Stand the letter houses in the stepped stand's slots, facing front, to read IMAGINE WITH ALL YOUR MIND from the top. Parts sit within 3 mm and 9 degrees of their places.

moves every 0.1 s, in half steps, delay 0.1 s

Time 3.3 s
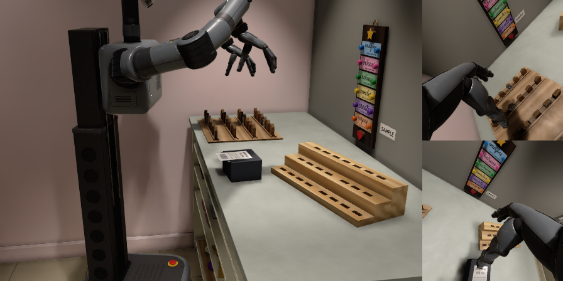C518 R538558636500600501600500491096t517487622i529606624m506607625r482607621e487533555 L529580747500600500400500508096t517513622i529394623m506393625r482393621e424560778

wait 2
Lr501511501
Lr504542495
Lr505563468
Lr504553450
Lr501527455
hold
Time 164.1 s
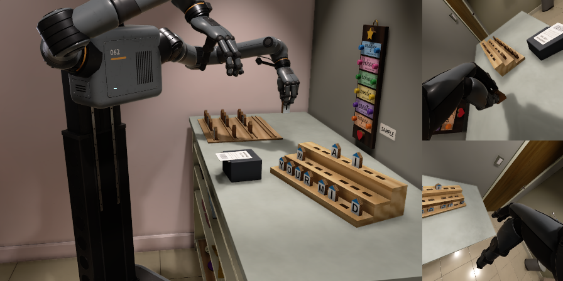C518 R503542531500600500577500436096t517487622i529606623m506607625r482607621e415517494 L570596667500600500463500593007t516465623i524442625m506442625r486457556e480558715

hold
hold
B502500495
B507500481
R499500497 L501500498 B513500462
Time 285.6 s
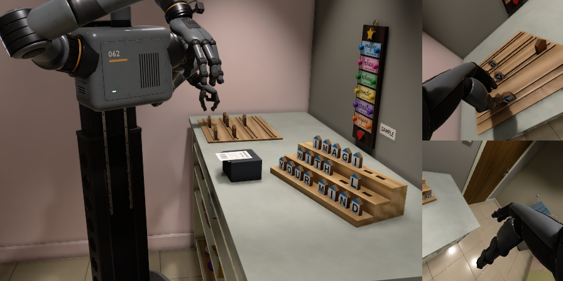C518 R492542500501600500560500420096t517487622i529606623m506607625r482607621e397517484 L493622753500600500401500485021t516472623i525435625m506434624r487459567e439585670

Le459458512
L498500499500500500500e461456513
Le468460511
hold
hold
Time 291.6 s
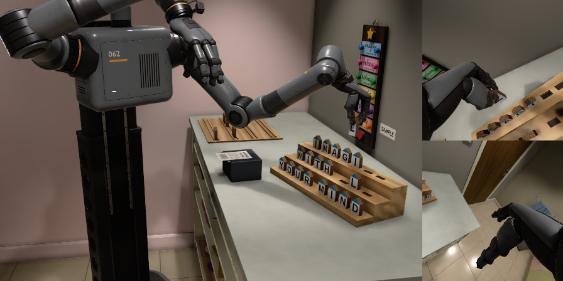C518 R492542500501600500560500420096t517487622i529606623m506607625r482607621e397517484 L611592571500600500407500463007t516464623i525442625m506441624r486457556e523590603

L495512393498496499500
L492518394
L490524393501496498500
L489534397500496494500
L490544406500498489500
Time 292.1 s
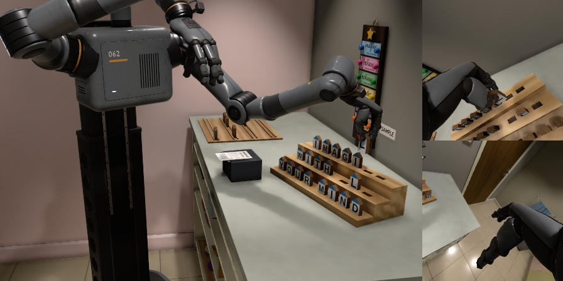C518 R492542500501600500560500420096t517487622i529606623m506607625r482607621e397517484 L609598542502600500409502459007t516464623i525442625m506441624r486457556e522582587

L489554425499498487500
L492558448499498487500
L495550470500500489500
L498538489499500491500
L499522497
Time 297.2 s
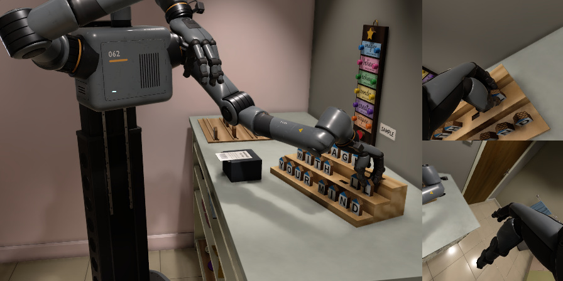C518 R492542500501600500560500420096t517487622i529606623m506607625r482607621e397517484 L607623528511599506409513460018t517470623i525436624m506436624r487460565e517582582

L498490499
L499480502499500504500
L501466503496500509500
L504454501491500518500
L498446510491506518500t500502500i500499500m500498500e515490506
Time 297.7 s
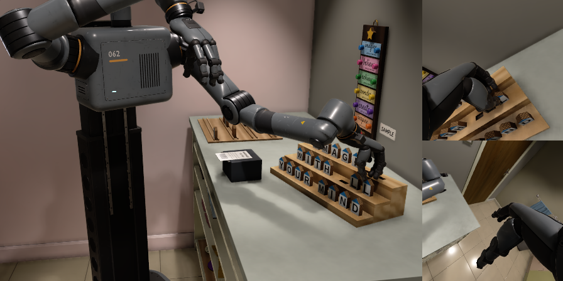C518 R492542500501600500560500420096t517487622i529606623m506607625r482607621e397517484 L607616529504600502409505459018t517470623i525436624m506436624r487460566e519580581

L487440523494518510500e506518528
L474450544499526502500
L463460563500530500500
L456472569502532501500
L458484563502528501500
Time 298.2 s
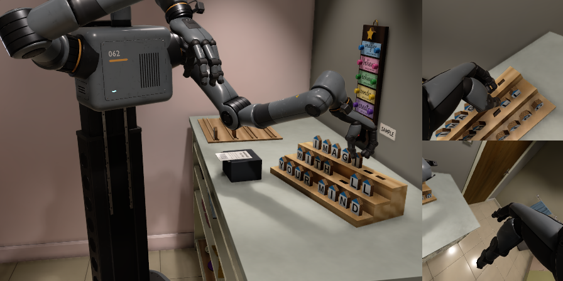C518 R492542500501600500560500420096t517487622i529606623m506607625r482607621e397517484 L600604540500600499402500481021t517472624i525435624m506435624r487460566e516591593

L467492552502522501500
L478496534502516501500
L488498521500510500500
hold
hold
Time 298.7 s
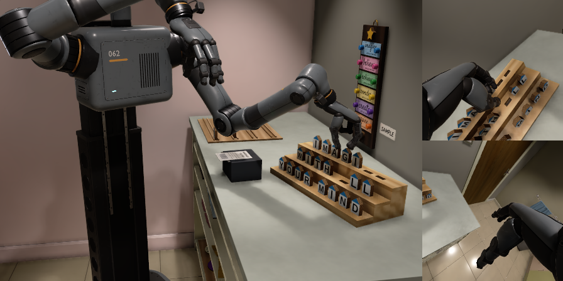C518 R492542500501600500560500420096t517487622i529606623m506607625r482607621e397517483 L594602549501600500400501495021t517472624i525435624m506435624r487460566e512597602

hold
hold
hold
L498500499
hold
hold
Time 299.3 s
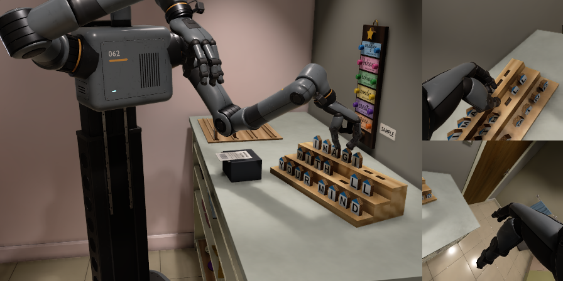C518 R492542500501600500560500420096t517487622i529606623m506607625r482607621e397517484 L594603549500600500400500494021t517472624i525435624m506435624r487460566e512597601

hold
B498500504
B493500515
L499500502 B487500531
R500498506 L499498508 B480499547
L500498511 B474499560
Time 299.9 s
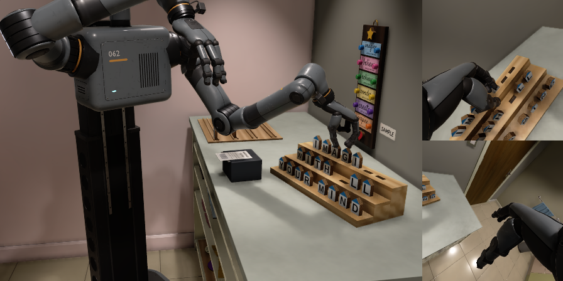C518 R495543506501600501564500423096t517487622i529606623m506607625r482607621e403517486 L595603561500600500401500489021t517472624i525435624m506435624r487460566e508597612

R500496511 B470498568
B468498572
R497500501 L497498501500498500500 B467498573
R499500497 B468498569
B472498563
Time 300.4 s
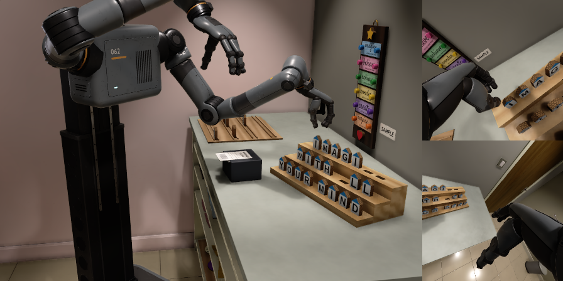C518 R506542542500600500582500442096t517487622i529606623m506607625r482607621e423517498 L588603620500600500407500463021t517472624i525435624m506434624r487460566e492597647

L501500498 B477498552
B483499538
R502502494 L502502494 B489499521
L502500490 B494499506
R499502491 L502500490502502501500 B488500498
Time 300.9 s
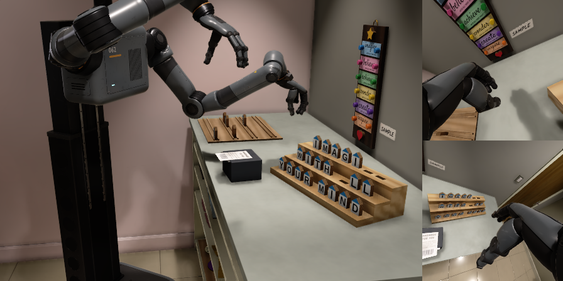C518 R508542564500600500589500455096t517487622i529606623m506607625r482607621e431517506 L577603653500600500414500449021t517472624i525435624m506435624r487460566e480597663

B475500496
B465500498
B468500499
B481500499
hold
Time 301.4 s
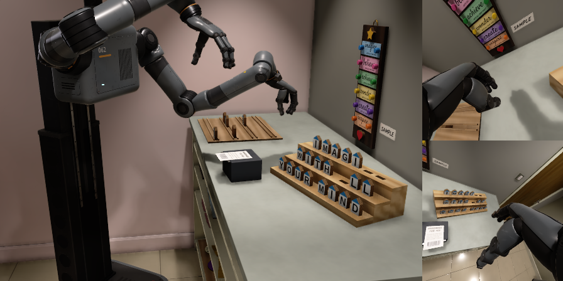C518 R494541569501600500589499455096t517487622i529606623m506607625r482607621e417517512 L565602658501600500413501451021t517472624i525435624m506435624r487460566e468597668

hold
hold
hold
hold
hold
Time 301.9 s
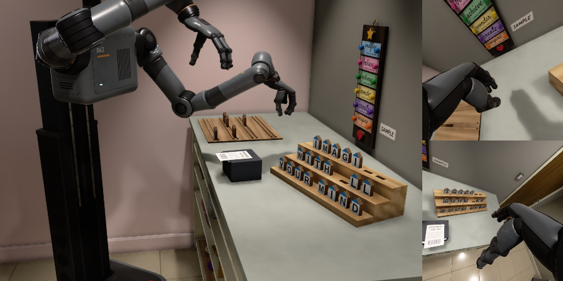C518 R496543567500600501589500454096t517487622i529606623m506607625r482607621e417517512 L567603656500600500413500451021t517472624i525435624m506435624r487460566e469597668

hold
L506504496
hold
hold
L489500513500502500500
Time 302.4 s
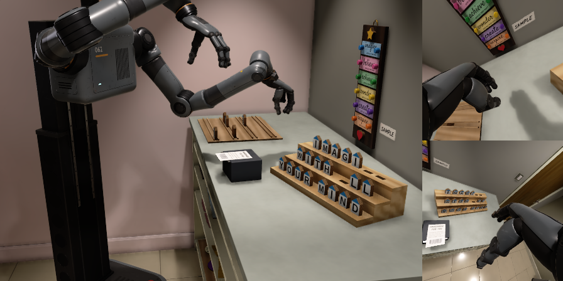C518 R496542568500600501589500454096t517487622i529606623m506607625r482607621e417517512 L566603657500600500413500451021t517472624i525435624m506434624r487460566e469597668

L477506525500504500500
L466516543500508500500
L457522556500510500500
L445526571500512500500
L436526580500514500500
